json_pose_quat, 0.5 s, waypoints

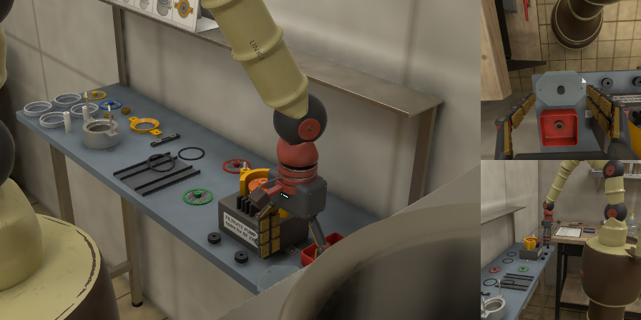R 370 -342 54, 0 0 -100, 36 93 0, 108. Camera -467 -687 748, 78 41 -48, 47 -88 0
{"arm": {"position": [0.370, -0.342, 0.054], "rotation": [0.001, -0.181, -0.983, -0.002], "gripper": 0.108}}

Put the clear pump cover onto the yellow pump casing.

{"arm": {"position": [0.369, -0.341, 0.029], "rotation": [0.000, -0.183, -0.983, 0.000], "gripper": 0.068}}
